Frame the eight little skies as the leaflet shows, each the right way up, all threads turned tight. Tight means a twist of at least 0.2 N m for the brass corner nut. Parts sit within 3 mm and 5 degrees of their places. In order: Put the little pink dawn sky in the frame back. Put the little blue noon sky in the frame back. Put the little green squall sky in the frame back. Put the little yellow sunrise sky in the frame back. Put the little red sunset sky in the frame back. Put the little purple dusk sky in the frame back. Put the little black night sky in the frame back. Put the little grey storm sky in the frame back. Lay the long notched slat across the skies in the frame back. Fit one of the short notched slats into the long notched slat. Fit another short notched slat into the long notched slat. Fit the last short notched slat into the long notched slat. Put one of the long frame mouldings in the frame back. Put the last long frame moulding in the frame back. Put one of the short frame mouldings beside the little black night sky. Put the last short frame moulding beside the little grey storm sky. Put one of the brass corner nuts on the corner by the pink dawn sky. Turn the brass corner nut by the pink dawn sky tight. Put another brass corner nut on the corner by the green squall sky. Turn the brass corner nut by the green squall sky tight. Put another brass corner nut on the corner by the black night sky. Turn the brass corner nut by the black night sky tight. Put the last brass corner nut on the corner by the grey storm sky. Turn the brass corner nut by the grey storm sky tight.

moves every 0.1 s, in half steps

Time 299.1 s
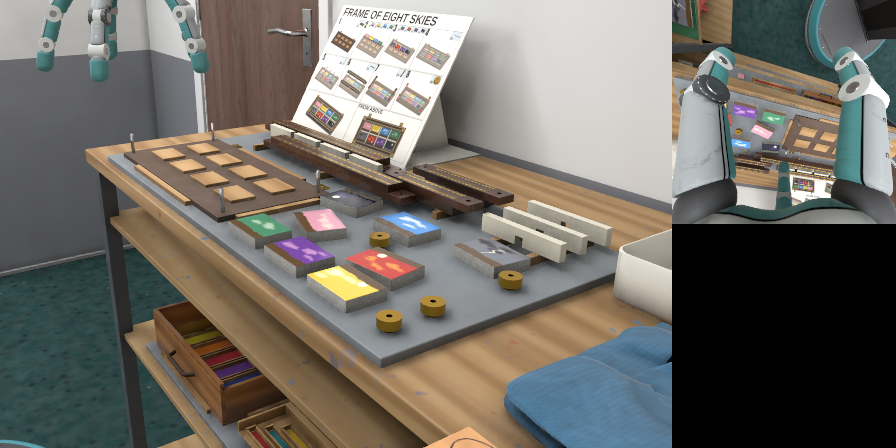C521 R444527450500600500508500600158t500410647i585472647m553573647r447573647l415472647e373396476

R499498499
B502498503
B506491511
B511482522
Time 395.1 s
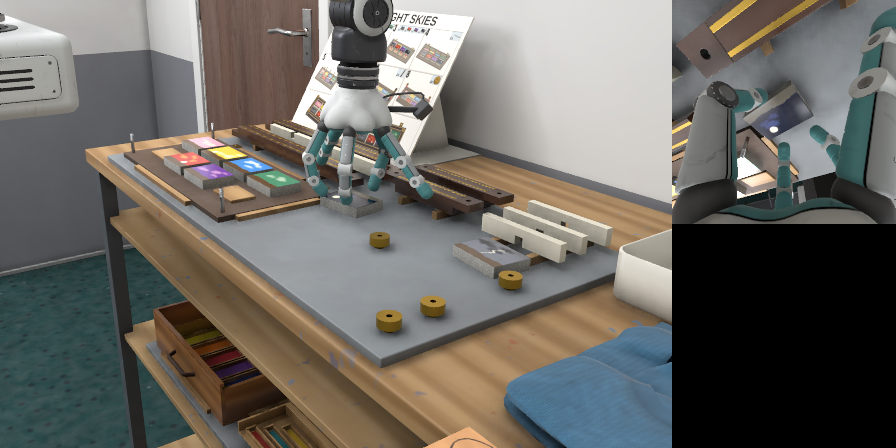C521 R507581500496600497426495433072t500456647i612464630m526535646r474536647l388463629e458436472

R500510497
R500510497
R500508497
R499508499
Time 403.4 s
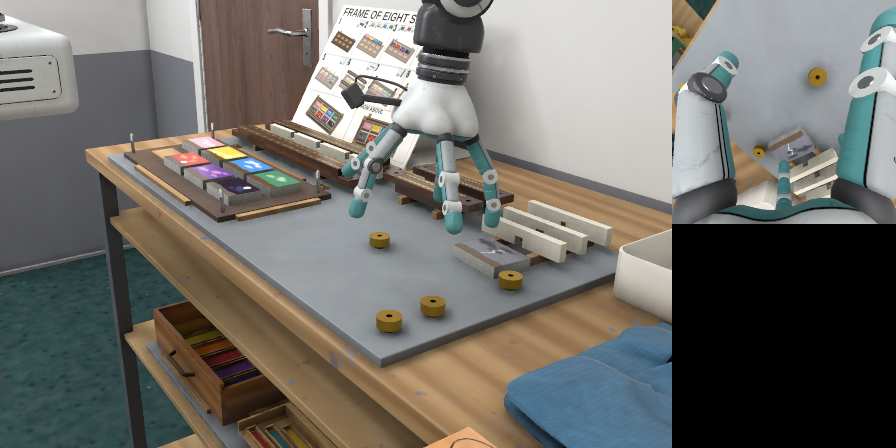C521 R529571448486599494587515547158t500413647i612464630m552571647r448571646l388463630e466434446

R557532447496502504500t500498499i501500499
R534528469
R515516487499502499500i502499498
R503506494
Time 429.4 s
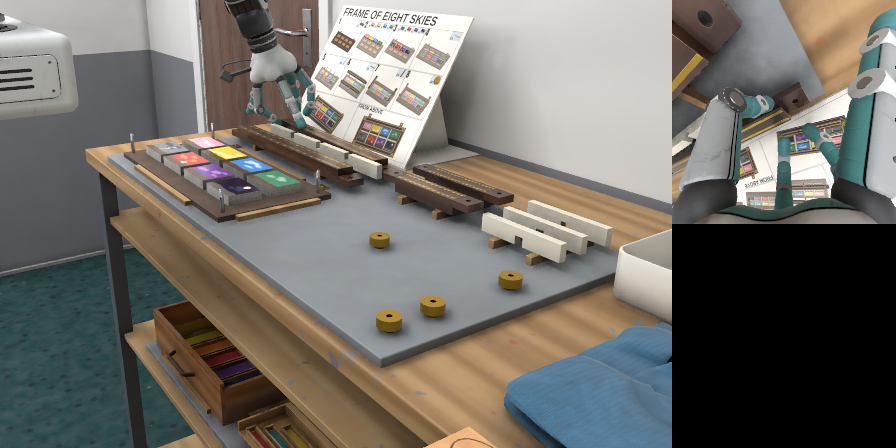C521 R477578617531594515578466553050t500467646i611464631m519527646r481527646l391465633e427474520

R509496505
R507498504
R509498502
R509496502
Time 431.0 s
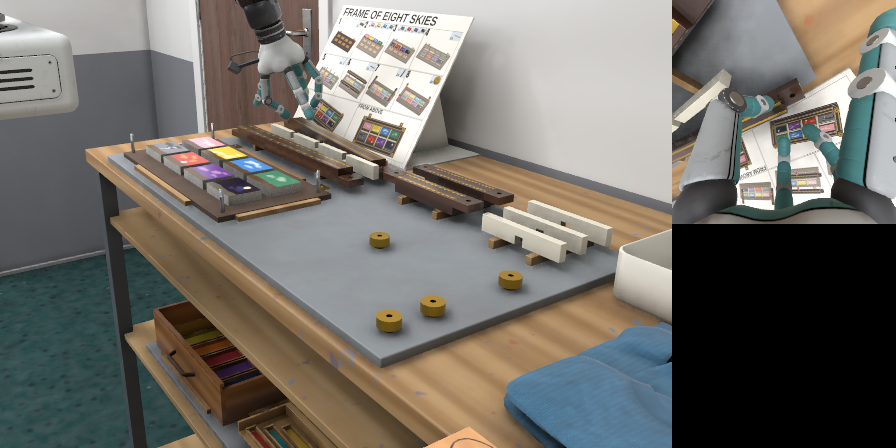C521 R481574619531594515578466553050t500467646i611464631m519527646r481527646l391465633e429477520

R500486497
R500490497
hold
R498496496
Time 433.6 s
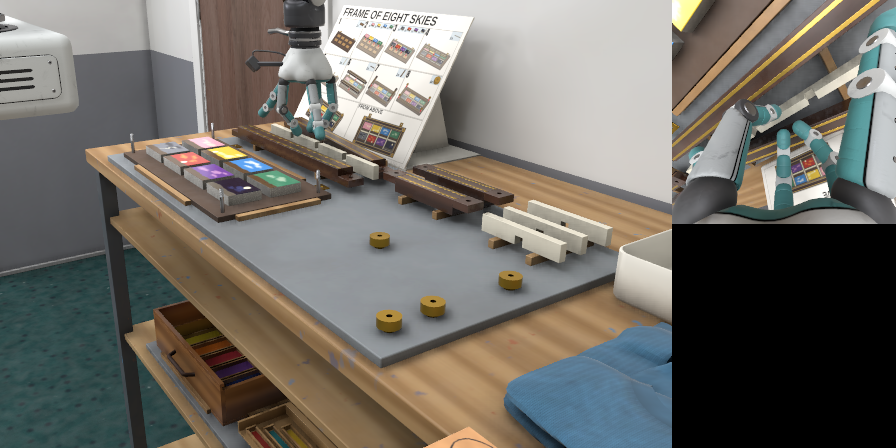C521 R487576578500600500585500553022t500481647i611464631m511516647r488515646l389464631e442456506

R500510497
R500508497
R498508496
R498510496
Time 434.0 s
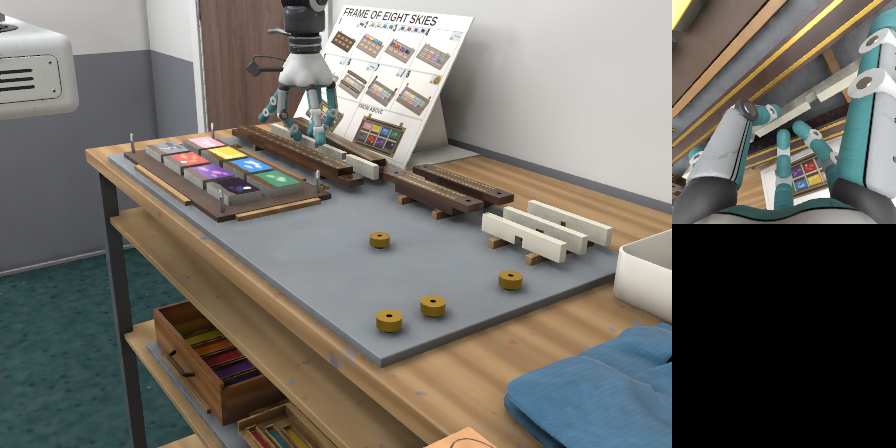C521 R487579577500600500585500553022t500481647i611464631m511516647r488515646l389464631e442457507

hold
hold
Rt500501500i501499498l498499498
R500498497t500504500m498497500r502498500
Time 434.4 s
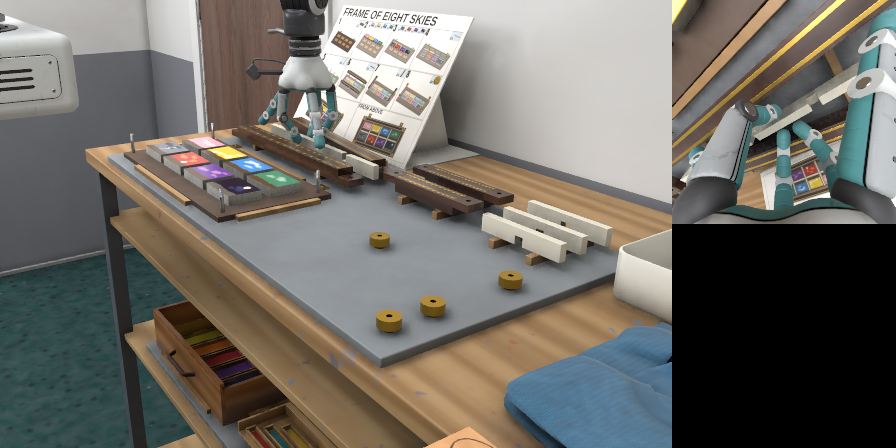C521 R487580577500600500585500553022t500482647i610464631m511516647r488515646l389464631e443458507

Rt500506500m497496500r503497500
Rm497496500r503497500
Rt500506500m497496500r503496500
Rt500506500i504499496m497496500r503496500
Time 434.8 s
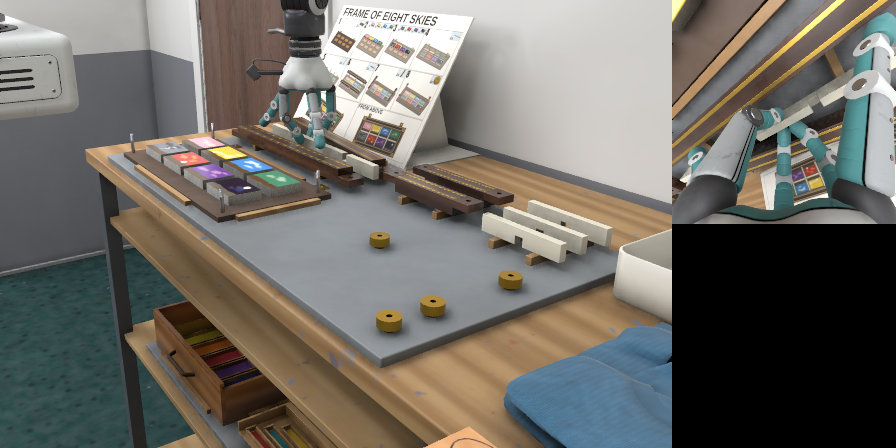C521 R487580577500600500585500553012t500487647i608464633m509512647r491512647l389464631e443458507

Rt500501500m499499500r503496500
Rt500504497m498497498r502498498
Rt500507495i502500498m496494496r503495496l501500501
Rt500512493i498501501m495492494r504493494l504502504
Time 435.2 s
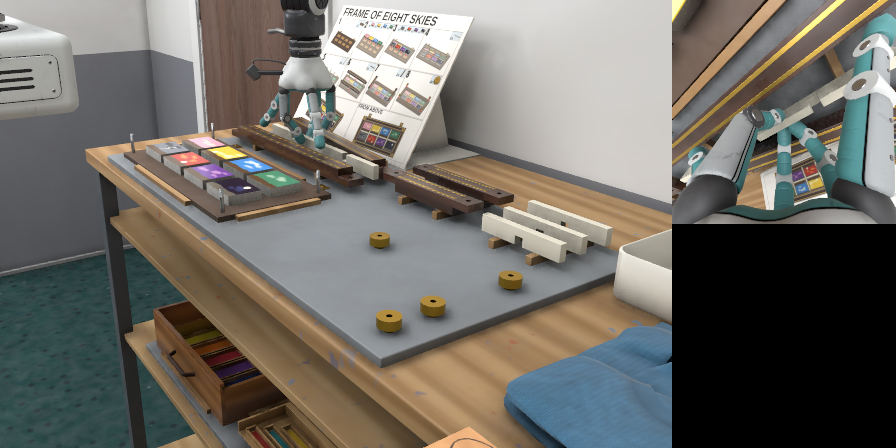C521 R487580577500600500585500553010t500488647i608465634m507511647r492511647l390464631e443458507

Rt500511494i496502504l507502506
Ri496501504m496492495l508503506
Ri497501502r504493496l507502505
Ri497501502l505502503
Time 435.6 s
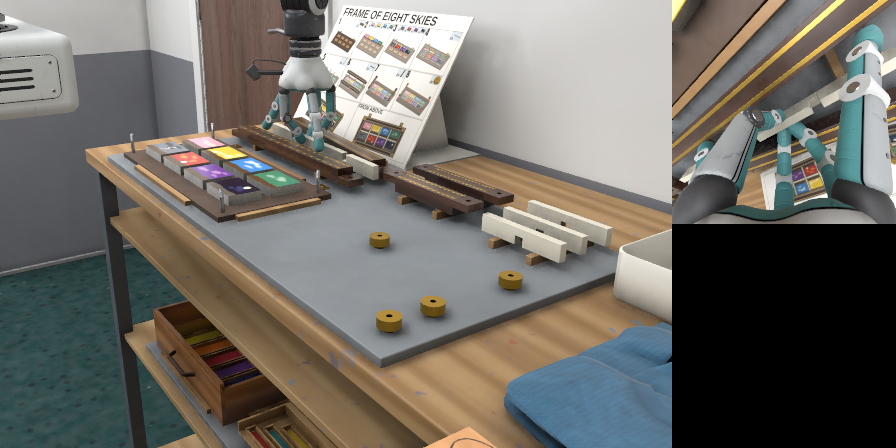C521 R487580577500600500585500553009t500489647i601467639m507511646r493511646l398467638e443458507

Rl506502504
Rl507502504
R499492499t500513493i502499499m495490495r505491495l507502504
R499486499t500513492m495490494r505490494
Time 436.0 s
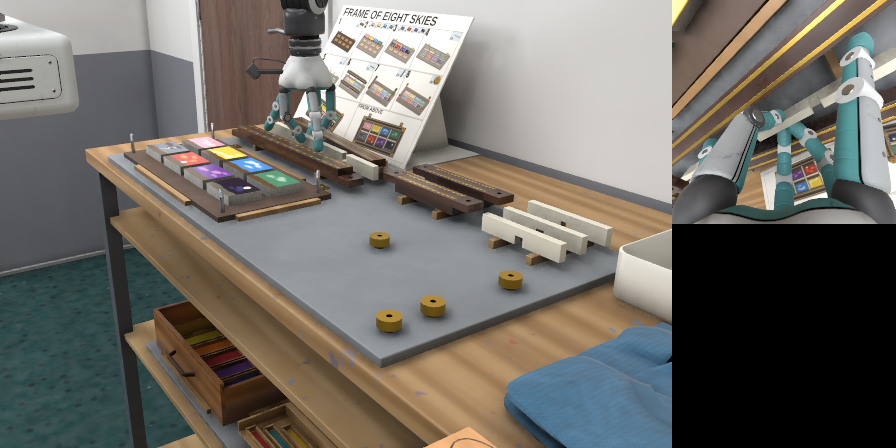C521 R487579578500600500585500553009t500489647i598468641m507511646r493511646l405469642e443458507

R494468495l506502503
R484446488t500513492l505502502
R462436476
R436446463
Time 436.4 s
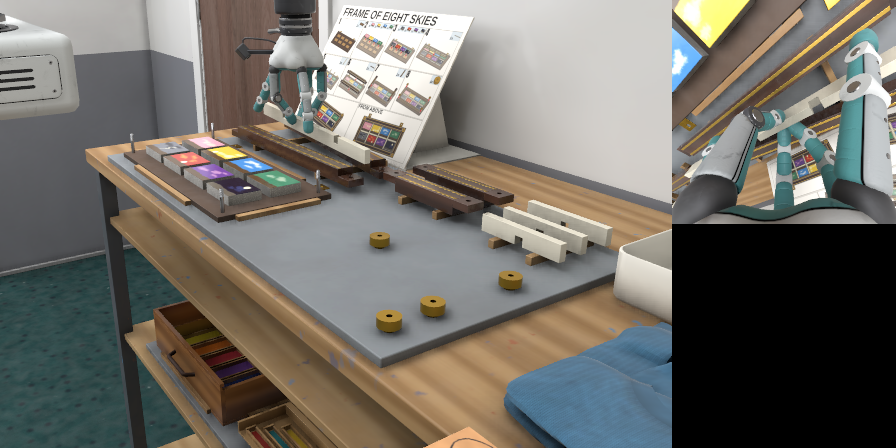C521 R481569574500600500585500553009t500489647i600467640m507511646r493511646l410471645e439449504

R414466451i499500500m496490494l501500501
R400484444
R393500440i498501501
R391510438499498499500i496502503
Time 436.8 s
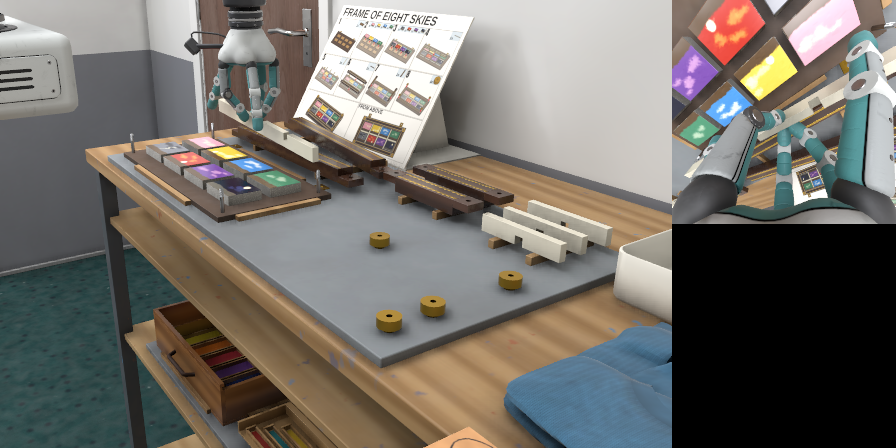C521 R459567563501600500585499553009t500489647i598468641m507511646r493511646l411471645e429434497

R403524443i495502503
R417538451499496501500
R442538466i499500500
R467526480499498501500i499500500
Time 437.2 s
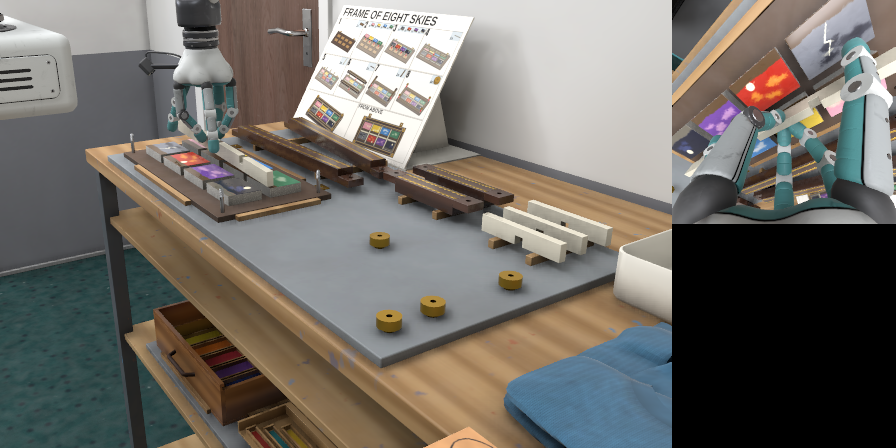C521 R444574554501600499584500555009t500489647i594470643m507511646r493511646l411471645e422430497

R485510489500498500500i498501501
hold
R500498497i497501501r504489494
hold
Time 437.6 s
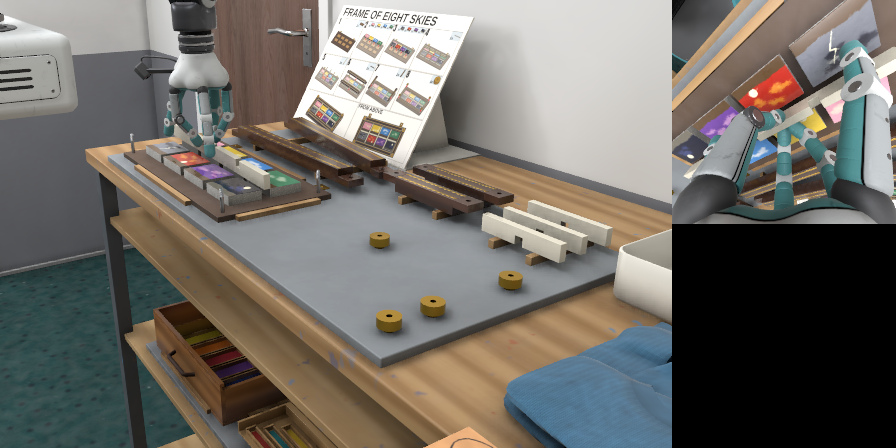C521 R443575554501600500583499556009t500489647i591471644m507511646r493511646l411471645e421430497

hold
R499500499499500499500i499500501m497489495
R497502497496502496500
R497506497
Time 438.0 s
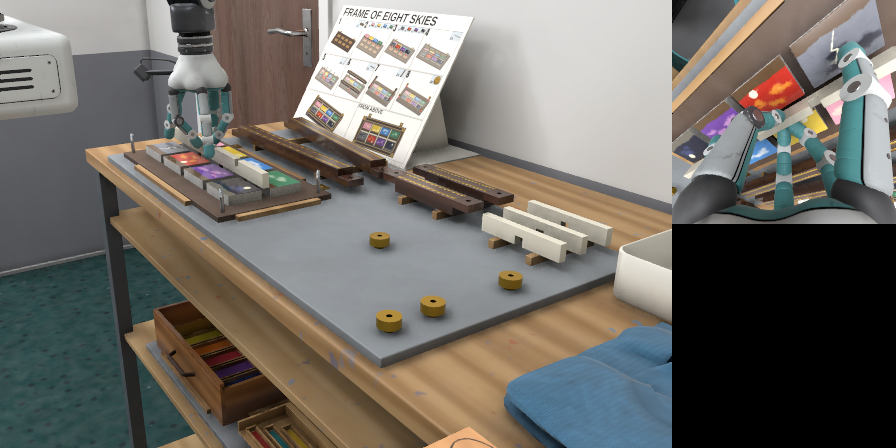C521 R442576554503600498583499555009t500489647i590471645m507510646r493510646l411471645e421431498

R500508497
R501508499
R501506499
R500506497
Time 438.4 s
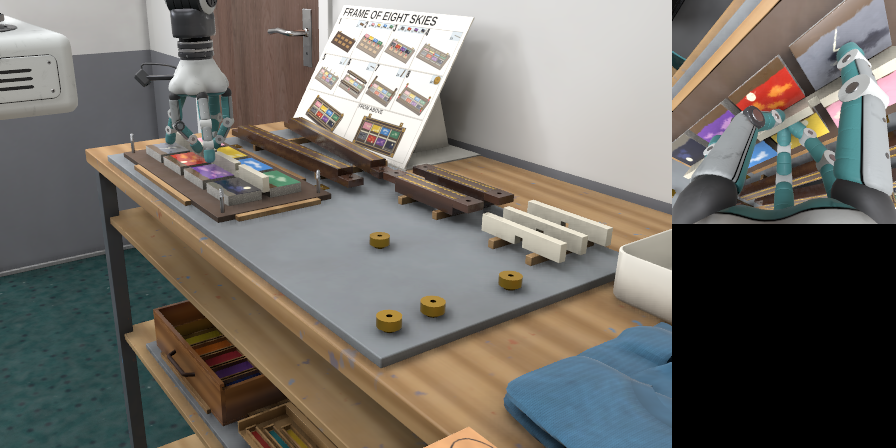C521 R443578554503600497584499555009t500489647i590471645m507510646r493510646l411471645e421432499

R500508497
hold
R500500497
hold
hold
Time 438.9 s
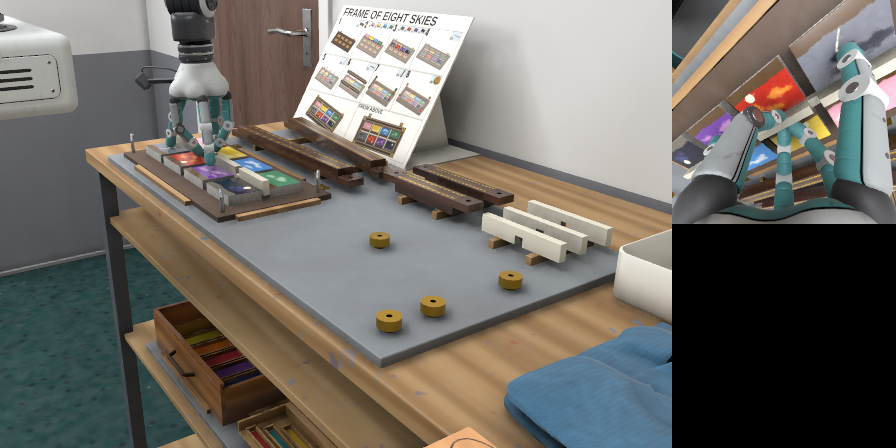C521 R443580554503600498584499555009t500489647i590471645m507510646r493510646l411471645e421433500

R499500499
R499502499t500511494m498492496r503492496
Rt500504498m499497499r501497499
Rt500499500m501500500r499500500
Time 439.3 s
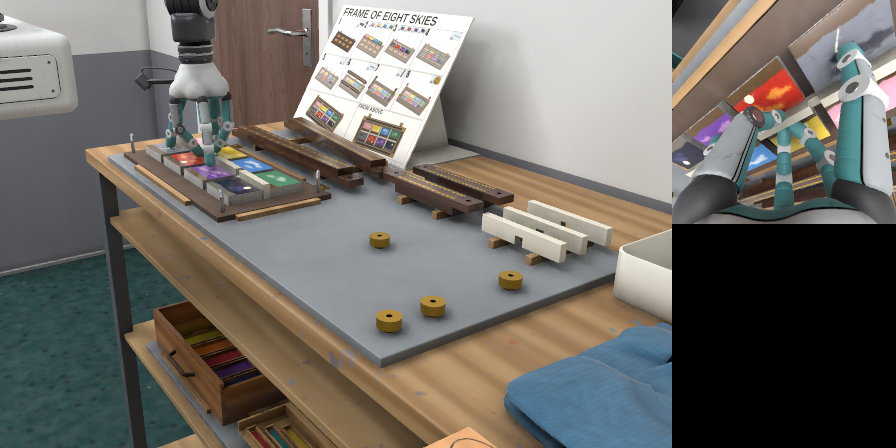C521 R443580554503600498584499555010t500488647i590471645m507511647r492511647l411471645e421433500

hold
R498500496t500499500m501501500r499500500
Rt500499500r499501500
Rt500497500m502503500r498502499
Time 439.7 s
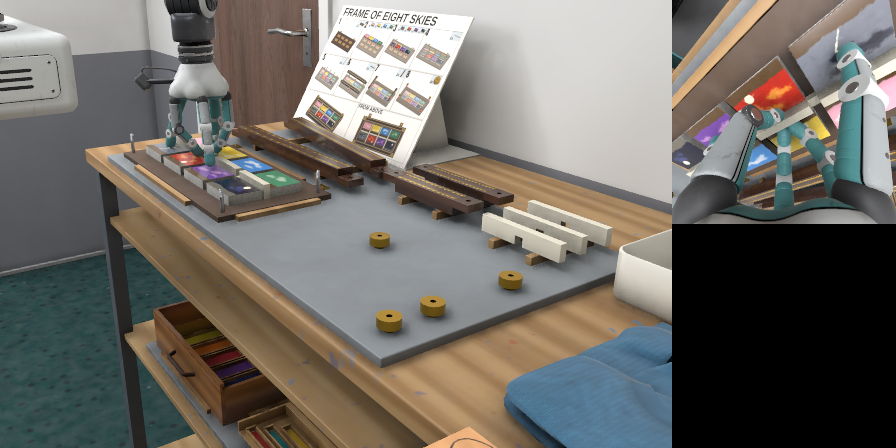C521 R443580554503600498584499555012t500487647i590471645m508512647r491512647l411471645e421433500

Rt500495500m503504500r497504499
Rt500495500m504504500
Rt500495500r499501500
Rm503502500
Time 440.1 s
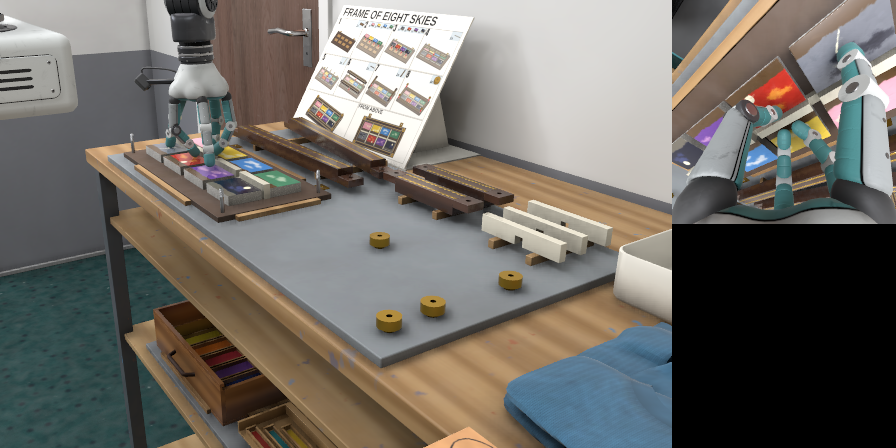C521 R443580554502600498584499555021t500482646i590471645m511515646r489515646l411471645e421433500

Rm502502500r501498500
R500498497
R500494497m499500500
R500490497t500500501m498498500
R500486497t500501500i503499499l497499499
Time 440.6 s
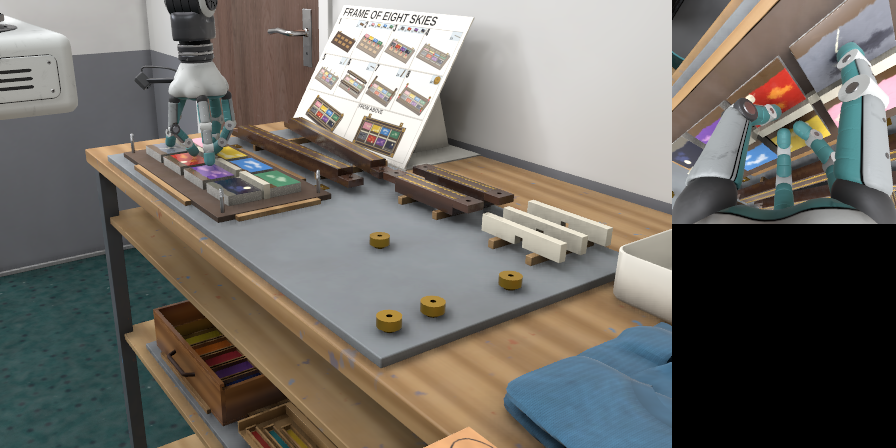C521 R443579554503600498584499555021t500481647i590471645m511516646r490514646l411471645e421433500

R500486497i512496493r500501500l487496493
Ri513496492r500501501l484495490
Ri517495488l484495489
Ri513496490l488496490
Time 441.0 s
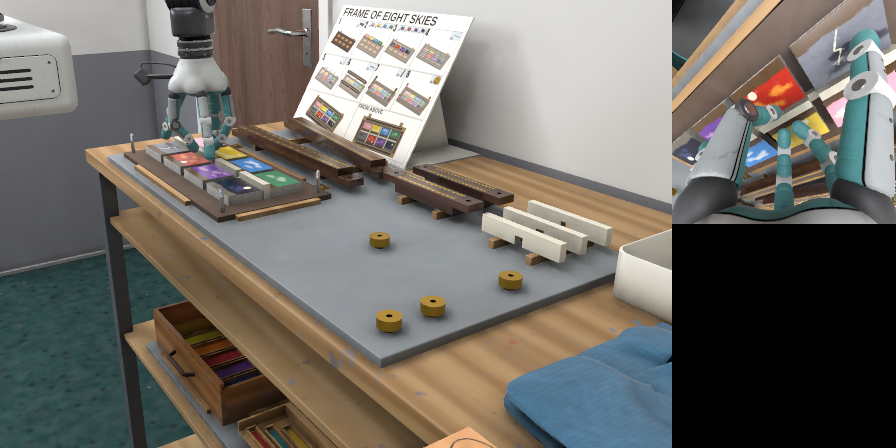C521 R443578554503600497584499555020t500482646i602467638m510515646r490514646l397466637e421432499

Rl491497493
R500496497i505498495
R505486494500504500500l497499497
R518476486500510500500t500499500i503499497m501501500r499501500
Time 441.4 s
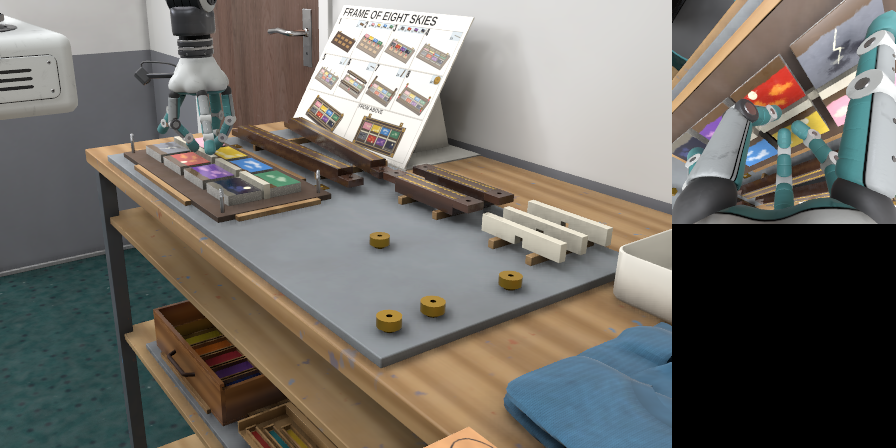C521 R443577553503600497584499554020t500482646i610464632m510515646r490515647l388464630e421431498

R545464471500526500500i504499496
R572460454500542500500i503499497
R595472441500562500500i504499496
R608488436500576500500
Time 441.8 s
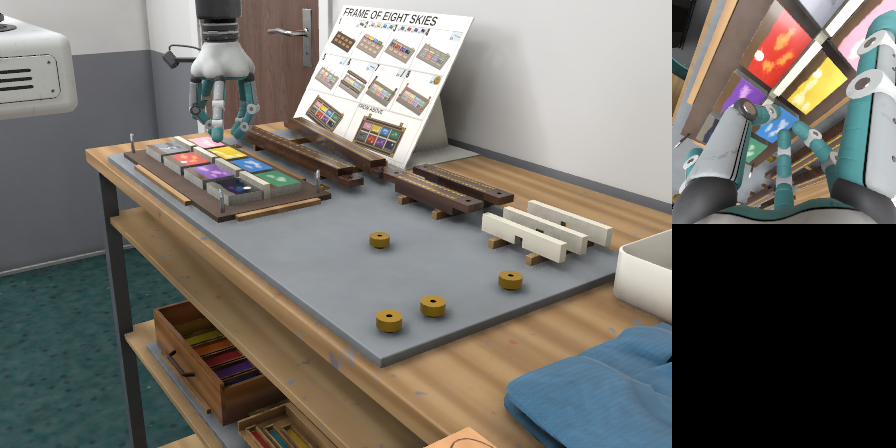C521 R457570545501600497597499526022t500481646i610464632m511515646r489515647l388464629e427427491

R613498433500584500500
R613498430501588499500
R613498430501588499500
R613498430501588499500
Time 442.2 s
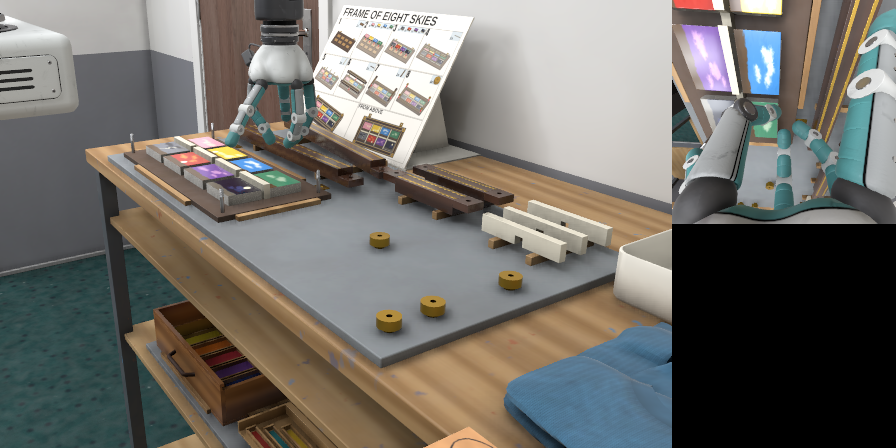C521 R482570530499600498593500462022t500481646i611464631m511516646r489516647l388464629e440428483

R613498430501586499500
R613498430499586499500
R613500430499586499500
R613498430500584497500
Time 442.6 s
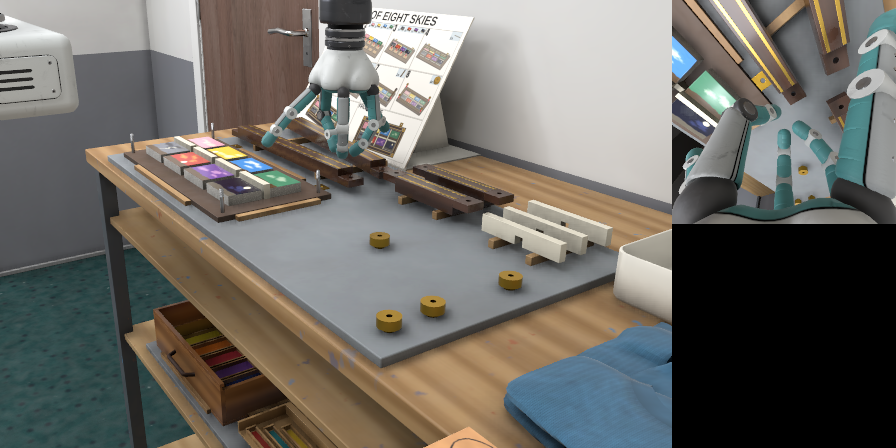C521 R507570515498600499550500414022t500481646i611464631m511516646r489516647l388464629e452432476

R612498431500582497500
R612498431500580497500
R614498431500580497500
R614498431500578497500
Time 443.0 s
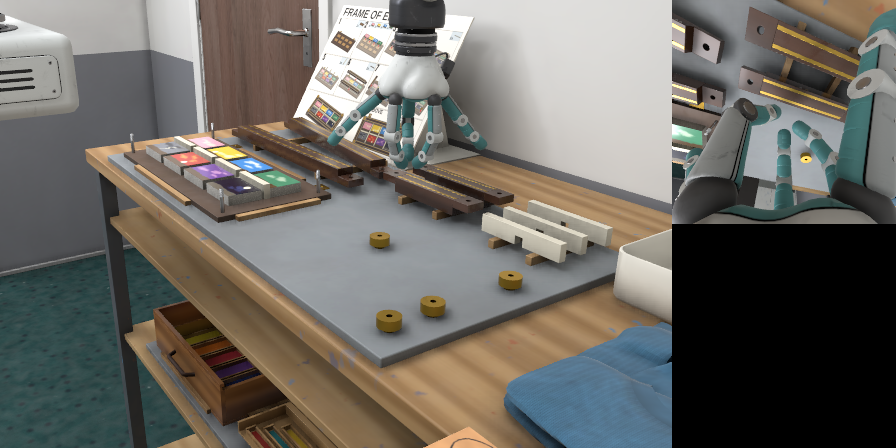C521 R532570501498600500491500400022t500481646i611464631m511516646r489516647l388464629e463439468

R612498431500576497500
R612498431500576497500
R612498431499572499500
R610500433499566499500
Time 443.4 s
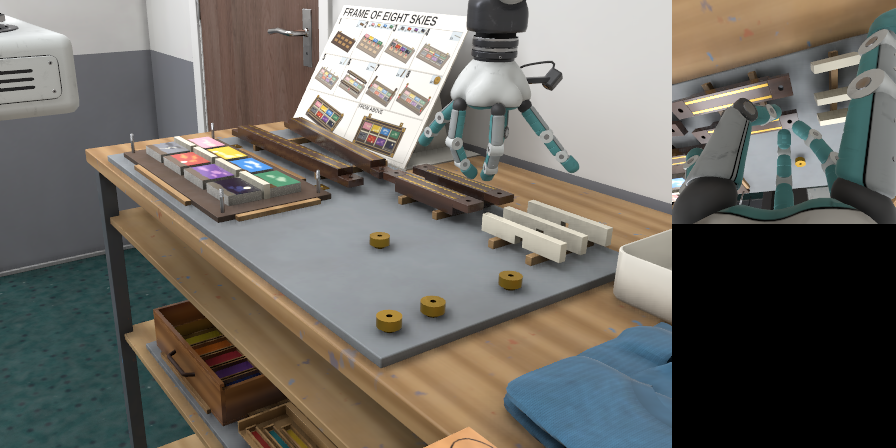C521 R556570486499600501439500421022t500481646i611464631m511516646r489516647l388464629e475452460

R599508439500554497500
R581514450498540496500
R554518468499524499500
R526516483499510499500
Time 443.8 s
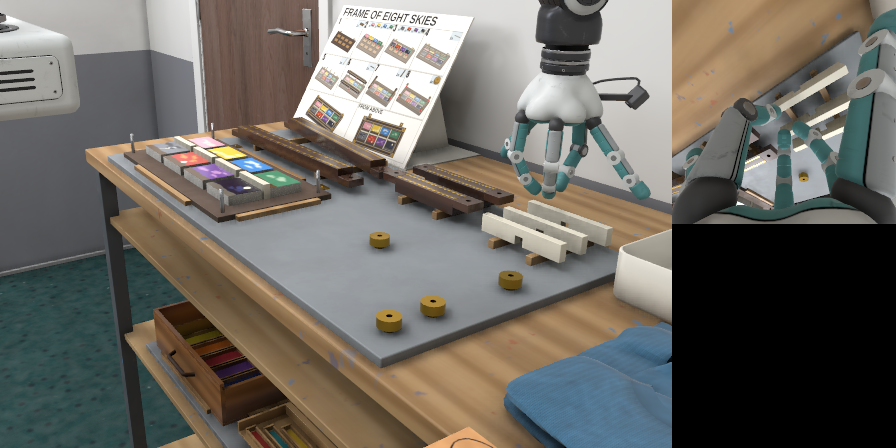C521 R574573475499600500417499444022t500481646i611464631m511516646r489516647l388464629e483470455

R507510495500504497500
hold
hold
hold
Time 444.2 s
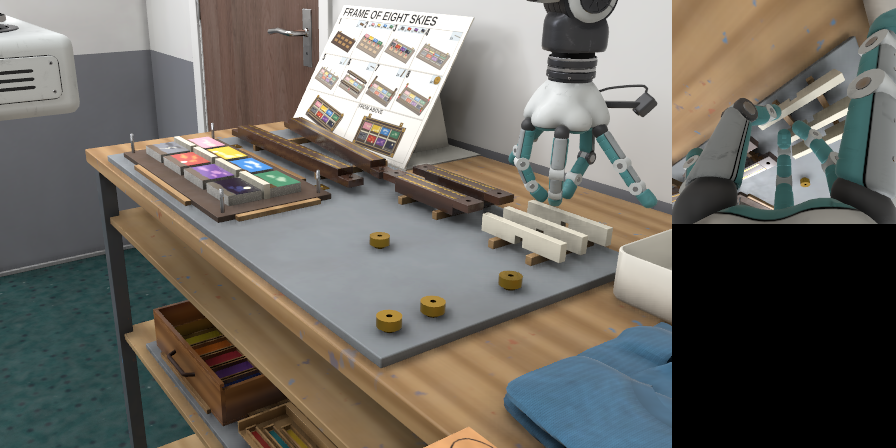C521 R575574474500600500416500445022t500481646i611464631m511516646r489516647l388464629e483471455

hold
hold
R497498503
hold
R497498500
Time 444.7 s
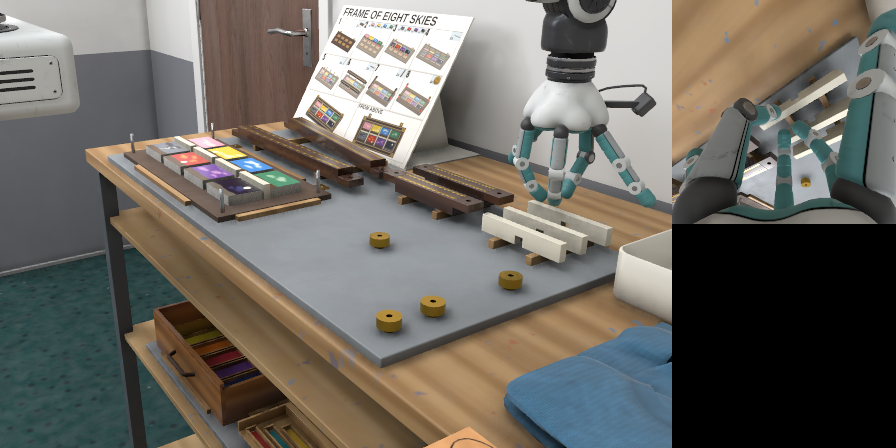C521 R575574475500600500416500445022t500481646i611464631m511516646r489516647l388464629e483471455

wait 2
R499500499
R496504499
R496508499
R496510499
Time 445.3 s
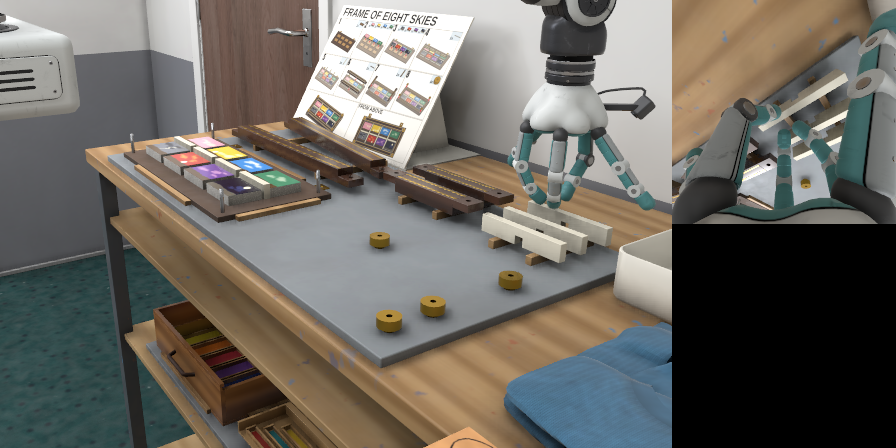C521 R575576475500600500416500445022t500481646i611464631m511516646r489516647l388464629e483472455

R496510499
R499510499
R499510499
R497510500
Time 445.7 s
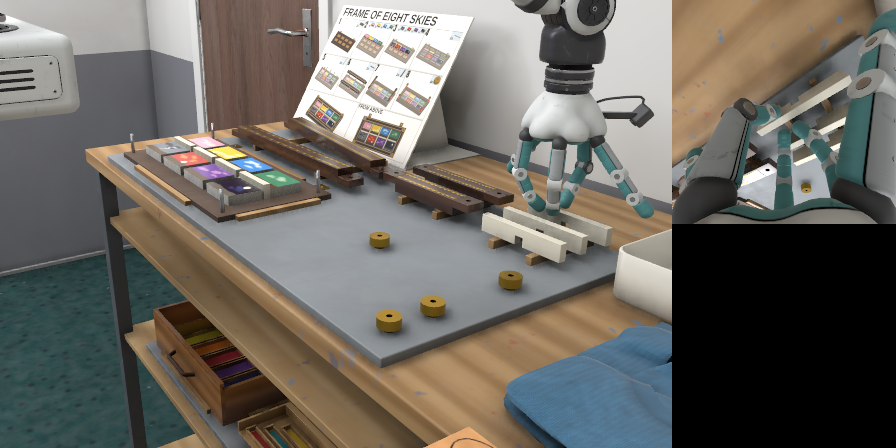C521 R575578474500600500416500445022t500481646i611464631m511516646r489516647l388464629e484474455

R497508500
R499506499
hold
hold
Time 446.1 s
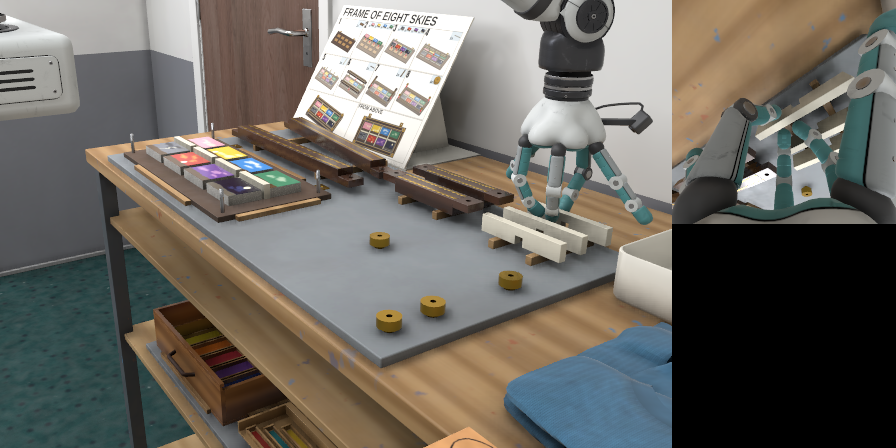C521 R575580474500600500416500445022t500481646i611464631m511516646r489516647l388464629e484475455

Rt500502500i502499498m499499500r501498500
Rt500505500m498497500r503496500
Rr503496500
Rt500505500m498497500r503495499
Rt500505500m498496500r503495499
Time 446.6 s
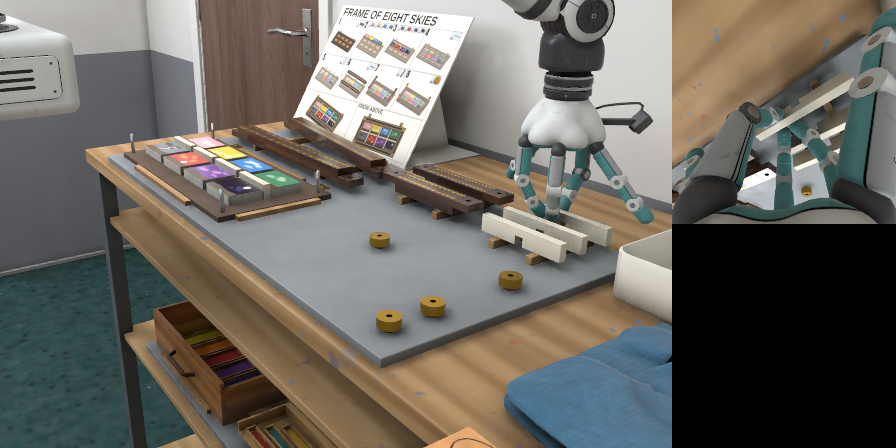C521 R575580474500600500416500445014t500486647i612464630m509513646r492512647l388464629e484475455

Rt500505500m498497500r503495500
Rt500499500m497496500r500499500
R497498500t500503498m499499499r502498498
Rt500506496i498500501m498497497r503496496l503501503
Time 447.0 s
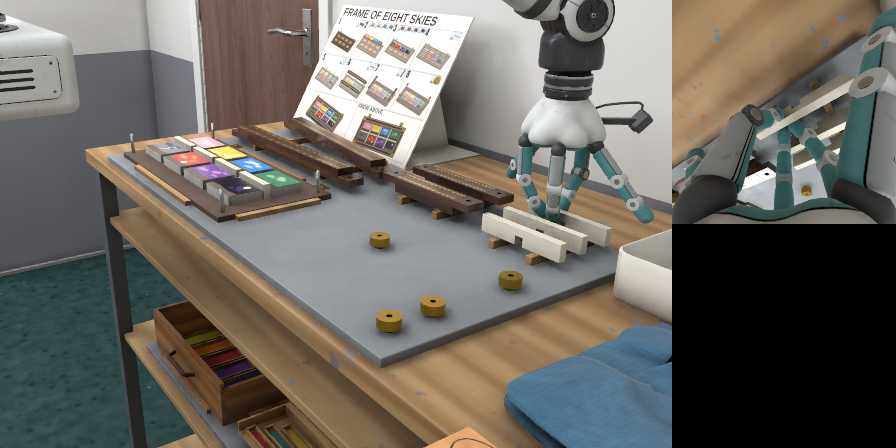C521 R575580474500600500416500445011t500486647i612464630m508511647r492511647l388464629e484474455

Ri496501504m499498498l505501504
Ri495502504l506502505
Rt500505498i497501503r502495498l506502505
Rl505502504
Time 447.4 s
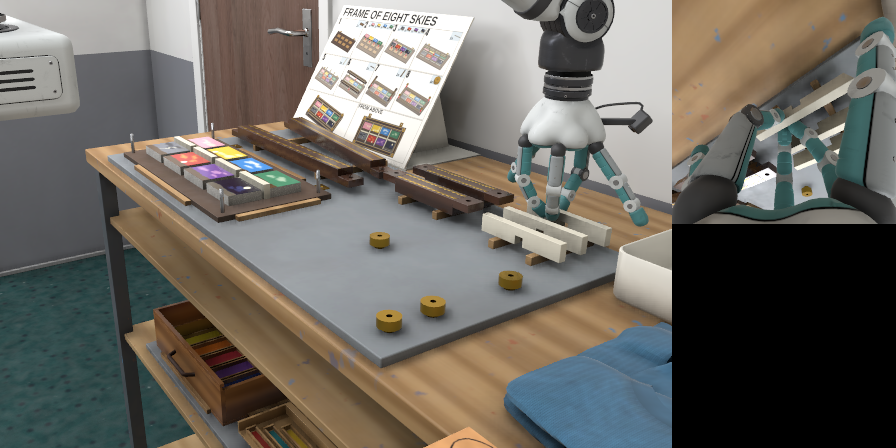C521 R575580475500600500416500445010t500488647i606466635m508511646r493511646l393465634e484475455

Ri495501503l505502504
Ri497501503l506502504
R499496499t500507497i497501502m498496498r502494497
R499488499t500511494i496502503m495493496r505491495l505502503
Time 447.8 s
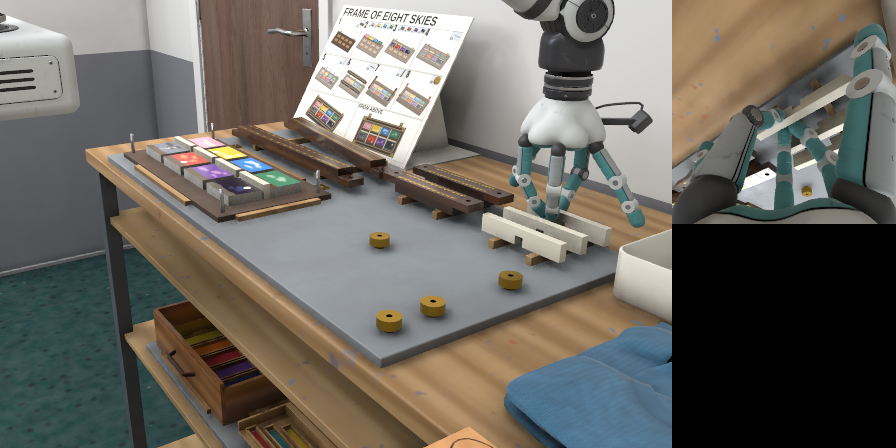C521 R575580474500600500416500445010t500488647i603466637m508511646r493511647l399467638e484474455

R494476500500498500500t500514492m494491494r506489493l505502503
R486454506i494502504l505502503
R470440516500496500500i495501503m495491494r506489493l505501503
R443444532500492500500i495501503l505501503
